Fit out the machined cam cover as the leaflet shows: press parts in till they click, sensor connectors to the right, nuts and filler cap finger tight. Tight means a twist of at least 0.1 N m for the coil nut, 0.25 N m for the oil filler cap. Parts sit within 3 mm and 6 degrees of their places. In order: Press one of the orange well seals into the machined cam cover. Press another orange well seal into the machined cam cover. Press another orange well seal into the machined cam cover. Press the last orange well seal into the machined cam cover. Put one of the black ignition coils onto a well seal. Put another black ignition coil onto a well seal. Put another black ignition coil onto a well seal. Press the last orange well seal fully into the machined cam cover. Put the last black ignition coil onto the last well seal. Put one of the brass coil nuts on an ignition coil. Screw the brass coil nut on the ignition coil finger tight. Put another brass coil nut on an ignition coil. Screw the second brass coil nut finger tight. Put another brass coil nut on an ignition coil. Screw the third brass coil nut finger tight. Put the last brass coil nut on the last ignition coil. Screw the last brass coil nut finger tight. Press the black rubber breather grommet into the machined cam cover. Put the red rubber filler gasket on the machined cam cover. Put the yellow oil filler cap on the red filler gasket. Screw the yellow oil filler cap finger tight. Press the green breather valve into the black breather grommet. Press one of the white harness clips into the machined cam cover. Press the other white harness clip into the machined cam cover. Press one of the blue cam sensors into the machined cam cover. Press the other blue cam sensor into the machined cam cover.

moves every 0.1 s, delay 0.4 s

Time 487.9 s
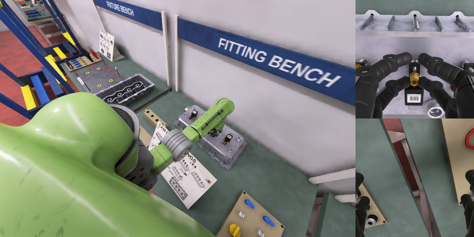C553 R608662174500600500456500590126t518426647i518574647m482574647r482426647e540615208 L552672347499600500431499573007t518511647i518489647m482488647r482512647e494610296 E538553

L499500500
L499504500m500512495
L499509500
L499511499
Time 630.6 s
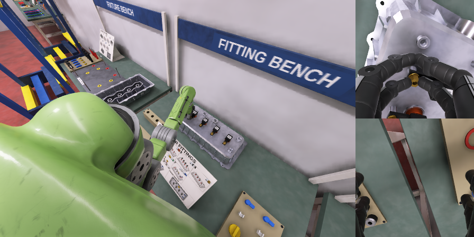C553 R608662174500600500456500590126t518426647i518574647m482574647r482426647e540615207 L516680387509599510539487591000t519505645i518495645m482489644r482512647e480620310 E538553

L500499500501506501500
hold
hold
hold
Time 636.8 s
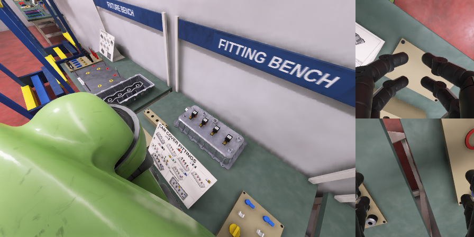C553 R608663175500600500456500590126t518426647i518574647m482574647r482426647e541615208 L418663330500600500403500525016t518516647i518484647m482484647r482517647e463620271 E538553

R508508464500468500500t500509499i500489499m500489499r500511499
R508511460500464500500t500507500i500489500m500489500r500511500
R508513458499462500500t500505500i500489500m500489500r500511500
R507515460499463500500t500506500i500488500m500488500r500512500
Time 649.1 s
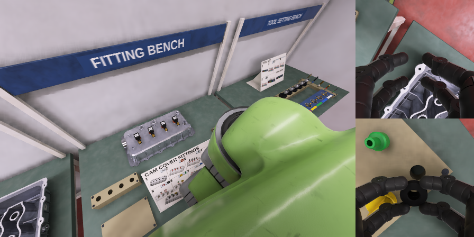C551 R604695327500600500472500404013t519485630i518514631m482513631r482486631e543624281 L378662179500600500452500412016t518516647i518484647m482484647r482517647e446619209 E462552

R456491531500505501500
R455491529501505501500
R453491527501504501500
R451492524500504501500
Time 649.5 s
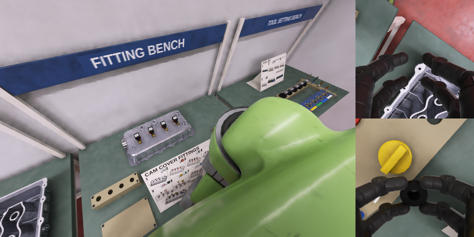C551 R586690341501600500465500406013t519485630i518514631m482513631r482486631e537624282 L378662179500600500452500412016t518516647i518484647m482484647r482517647e446619209 E462552

R450491522500505501500
R449491519501505501500
R449491516501505501500
R448491513500505501500
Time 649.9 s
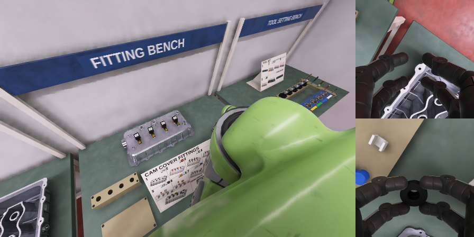C551 R566687354501600500459500409013t519485630i518514631m482513631r482486631e533624284 L378662179500600500452500412016t518516647i518484647m482484647r482517647e446619209 E462552

R447491511500505501500e491495506
R447492508500504501500
R447492506500504501500
R446492504501505501500
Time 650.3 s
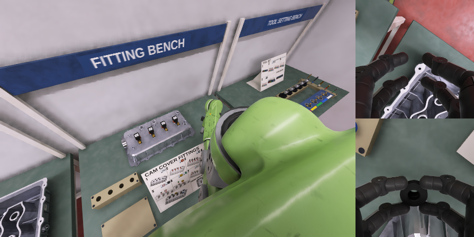C551 R544683362501600500452501413013t519485630i518514631m482513631r482486631e530625286 L378662179500600500452500412016t518516647i518484647m482484647r482517647e446619209 E462552

R446491504501505501500
R446491503500504502500
R447491503500504502500
R447491503500505501500
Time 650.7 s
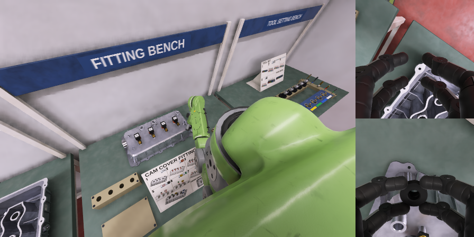C551 R520680366502600500446501416013t519485630i518514631m482513631r482486631e525624289 L378663179500600500452500412016t518516647i518484647m482484647r482517647e446619209 E462552

R447491502500505501500
R446492502500505501500
R446493503500504501500
R446494503500504501500
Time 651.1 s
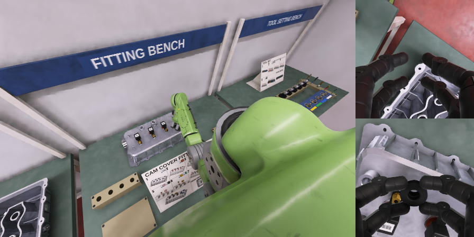C551 R496676368501600500440501420013t519485630i518514631m482513631r482486631e519623294 L378663179500600500452500412016t518516647i518484647m482484647r482517647e447619209 E462552

R446496503501505501500
R446498503501505501500
R447500503500505501500
R448502504500504501500
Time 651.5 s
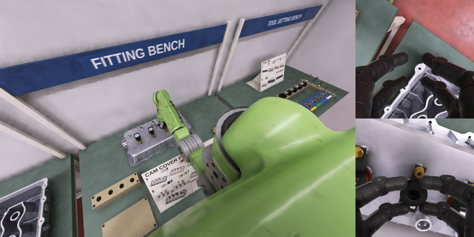C551 R472674370501600500434501425013t519485630i518514631m482513631r482486631e509621302 L378663179500600500452500412016t518516647i518484647m482484647r482517647e447619209 E462552

R448504504501504502500
R455504503501504502500
R466503502501503501500
R480502501501502501500i500492497m500492496r500510494
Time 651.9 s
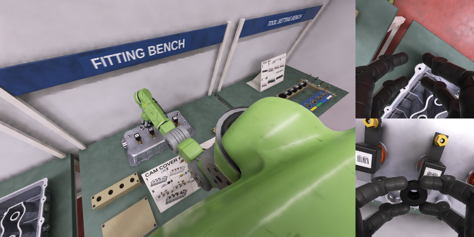C551 R448674371502600499429501430013t519485630i518514631m482513631r482486631e496617310 L378663179500600500452500412016t518516647i518484647m482484647r482517647e447619209 E462552

R493500500
hold
hold
hold
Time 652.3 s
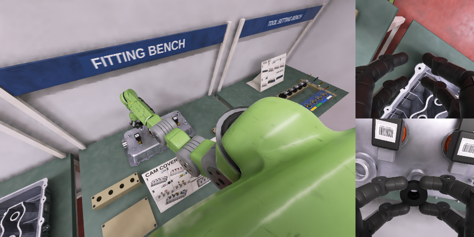C551 R430676372502600499425501434013t519485630i518514631m482513631r482486631e483610316 L378663179500600500452500412016t519516647i518484647m482484647r482517647e447619208 E462552

R501499501500500501500
R501501500
R501508500
R502515500
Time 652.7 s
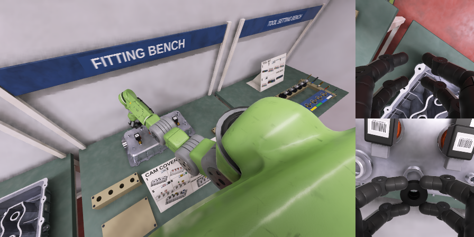C551 R428676373501600500425501434013t519485630i518514631m482513631r482486631e481610317 L378663179500600500452500412016t518516647i518484647m482484647r482517647e447619209 E462552

R502515500500499500500
R502512500
R501506500
hold
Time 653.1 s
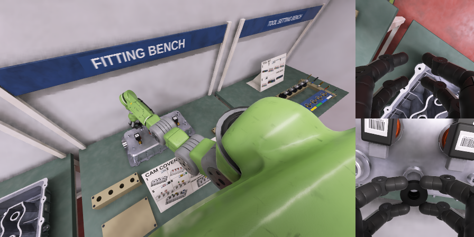C551 R428678373500600500425500434013t519485630i518514631m482513631r482486631e481610317 L378663179500600500452500412016t518516647i518484647m482484647r482517647e447619209 E462552

hold
hold
hold
hold
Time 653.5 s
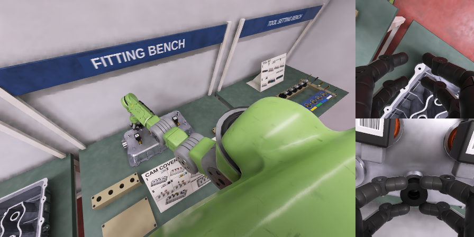C551 R429683373500600500425500433013t519485630i518514631m482513631r482486631e481611317 L378663179500600500452500412016t518516647i518484647m482484647r482517647e447619208 E462552

R503499499
hold
hold
R502498500t500503499i501492496
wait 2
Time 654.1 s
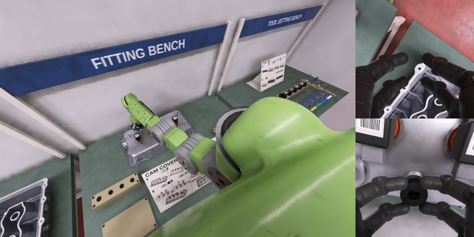C551 R429683373500600500425500433013t519485630i518514631m482513631r482486631e481612317 L378663179500600500452500412016t518516647i518484647m482484647r482517647e447619208 E462552

R501501499500502500500
R500502499500504500500
R500502499500506500500
R501502499500508500500
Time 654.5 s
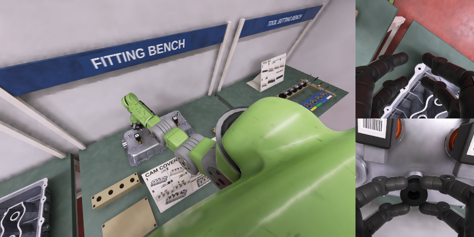C551 R429683373500600500425500433013t519485631i518514631m482513631r482486631e481612317 L378663179500600500452500412016t518516647i518484647m482484647r482517647e447619209 E462552

R501502499500509500500
R501502499501509500500
R501502499501509500500
R502503499500509500500
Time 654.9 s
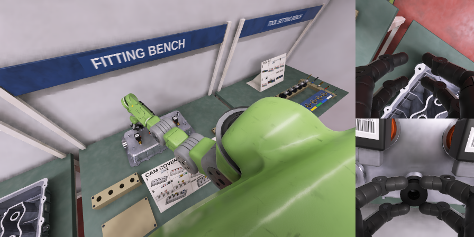C551 R429684373501600500421500439013t519485631i518514631m482513631r482486631e481612317 L378663179500600500452500412016t518516647i518484647m482484647r482517647e447619208 E462552

R501504500
R501505500
R502506500
R502507499
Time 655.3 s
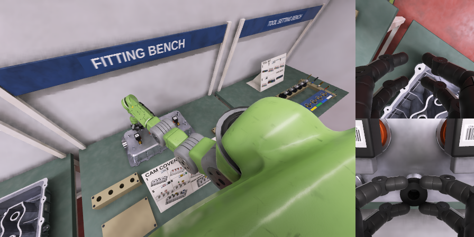C551 R429685373501600500413501451013t519485631i518514631m482512631r482486631e481613317 L378663179500600500452500412016t518516647i518484647m482484647r482517647e447619209 E462552

hold
hold
hold
R502504499
